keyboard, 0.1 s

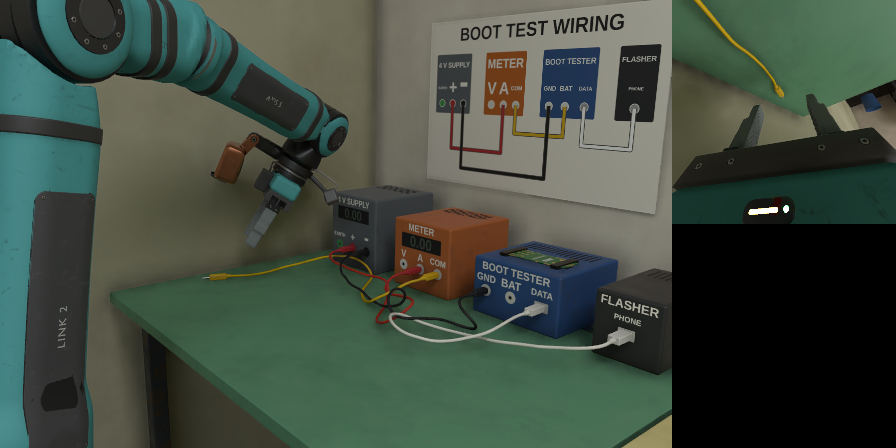R -148 260 1084, -53 84 -8, 15 0 -99, 61. Camera 344, 0 22 98, 100 0 0

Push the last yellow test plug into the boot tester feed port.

> a6 f5 q3
